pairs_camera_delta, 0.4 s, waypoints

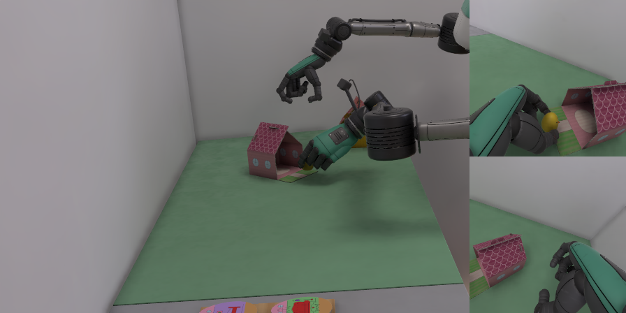R 173 -137 2066, 3 100 2, -95 2 31, 25, tips 16 19 106, 16 75 108, 6 43 74, -9 40 66, -21 39 60. L 180 14 1918, -40 58 71, 74 -26 62, 13, tips 15 -28 124, 16 -67 125, 7 -45 63, -10 -42 56, -22 -42 51. Base. Camera 1375, -12 -96 -27

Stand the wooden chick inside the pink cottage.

R: position x=+0 y=+1 z=+0 grip=+1 thumb thumb_x=+0 thumb_y=+0 thumb_z=+0 index index_x=+0 index_y=-1 index_z=+0 middle middle_x=+0 middle_y=+0 middle_z=+0 ring ring_x=+0 ring_y=+0 ring_z=+0 little little_x=+0 little_y=+0 little_z=+0 | L: position x=-18 y=+9 z=+23 grip=-13 thumb thumb_x=+1 thumb_y=-11 thumb_z=-3 index index_x=+1 index_y=+11 index_z=-3 middle middle_x=+0 middle_y=+0 middle_z=+0 ring ring_x=+0 ring_y=+0 ring_z=+0 little little_x=+1 little_y=+1 little_z=+0 | base forward=+0 left=+0 turn_left=+0.0
